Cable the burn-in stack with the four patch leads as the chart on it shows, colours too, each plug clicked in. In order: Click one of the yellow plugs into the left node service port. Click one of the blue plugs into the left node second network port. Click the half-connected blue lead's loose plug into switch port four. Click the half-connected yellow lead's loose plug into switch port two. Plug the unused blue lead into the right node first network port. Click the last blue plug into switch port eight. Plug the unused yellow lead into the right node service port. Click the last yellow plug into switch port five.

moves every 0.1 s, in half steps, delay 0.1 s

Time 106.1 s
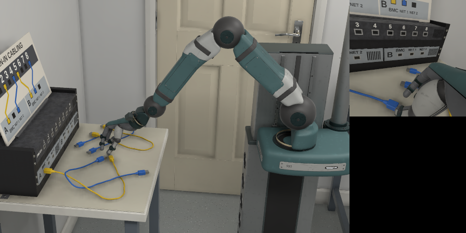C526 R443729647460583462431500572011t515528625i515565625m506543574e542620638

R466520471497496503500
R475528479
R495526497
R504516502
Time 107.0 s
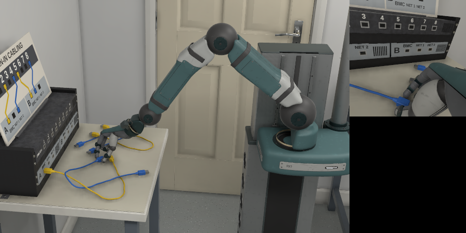C526 R439735643460583460430500571011t515529624i515565625m506543574e537625637

Ri500496500
Rt500506500i501493500
Rt500505500
Rt500502499i500498499
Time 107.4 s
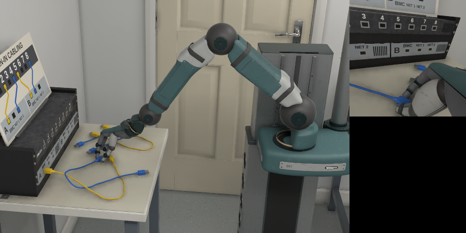C526 R439735643460583460430500571004t515533625i516561626m506543574e537625637

Rt500506497i500495497m500500499
Rt500510496i501491496m500500497
Rt500507498i501495498
Rt500505499i501496499m500500497
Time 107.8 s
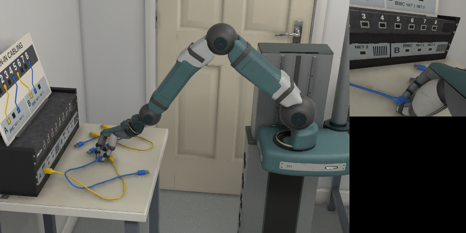C526 R439735643460583460430500571003t516534624i516560625m506544573e537626637

Rt500504499m500500497
Rm500500497
Rm500500497
hold
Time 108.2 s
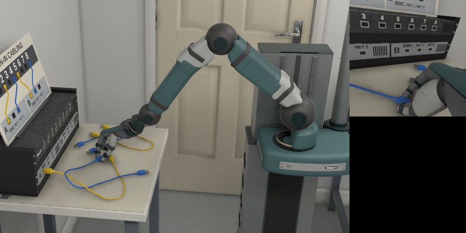C526 R439735643460583460430500571003t515534624i516561625m507544569e537626637

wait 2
R496498498516484487500
R493496498531466475500
R492496496536458474500
R493498495535456477500
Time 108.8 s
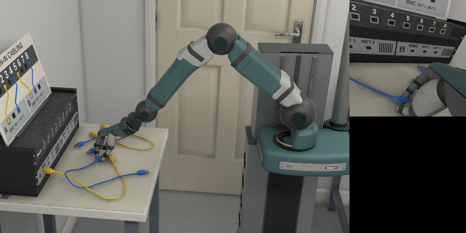C526 R439735643472590466421499562003t516534624i516561625m507544568e537625637

R495498494536452481500
R495500494536450484500
R497500493537452488500
R498500491535450492500
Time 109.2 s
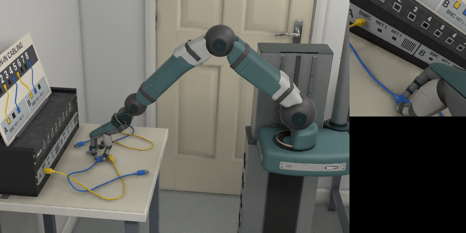C526 R438735643495599487405499530003t516534624i516561625m507544568e536627636

R501500492536450497500
R501502492537450498500
R502502493538450503500t500505499i500495499m500500499
R504504492539452507500
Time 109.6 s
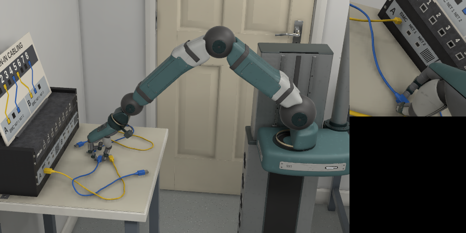C526 R438735642498599510400499497003t516535624i516561625m507544568e536627634

R507504492539454510500t500506498i501493498
R506506495540456514500i501491497m500501498
R506508495541458519500t500506498i502490497
R508508494542460523500t500508498i502490497m500500497
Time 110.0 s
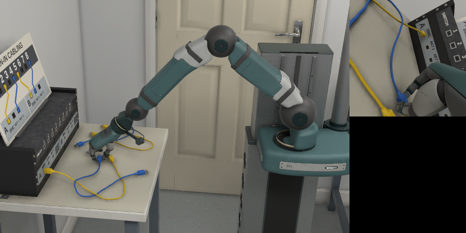C526 R438735642484592536408499461002t516535624i515561626m507544567e537626632

R509508495543464527500t500509498i502489497m500500498
R507510497540470527500m500500498
R506506498525482518500t499509497
hold
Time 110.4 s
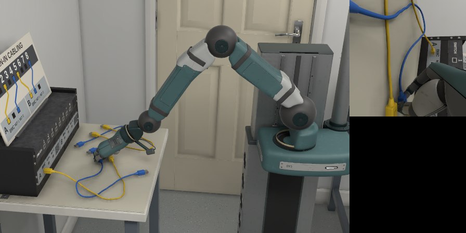C526 R439735641453569555424500435002t517536624i516561626m507544564e536626631

hold
hold
Rt501517494i504479492m500500501
Rt502529487i506468484
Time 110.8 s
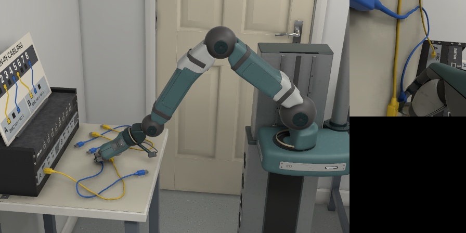C526 R439736641449566556426500433002t516536624i516561626m507545563e536626631

R500498500t503535482i507462479
R502492499i506462478m500500499
R500482500
R497472500t504529486i506468484
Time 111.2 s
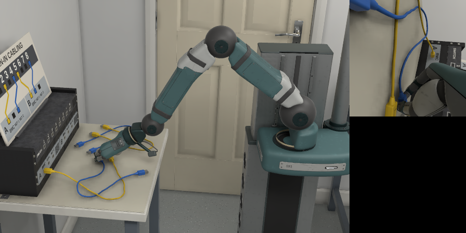C526 R439735641449566556426500433000t515537624i516560625m507545564e537626631

R483460488500498500500t504523490i504475489m500501498
R467454475500496500500t505516494i503482493
R461462470500494500500m500501499
R463472470500494500500
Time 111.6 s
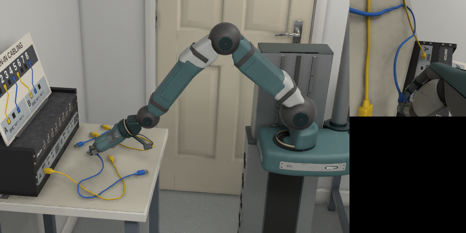C526 R434726638448566555428500431002t514536624i517559625m507546562e539623630

R477486480
hold
hold
hold
B498500501
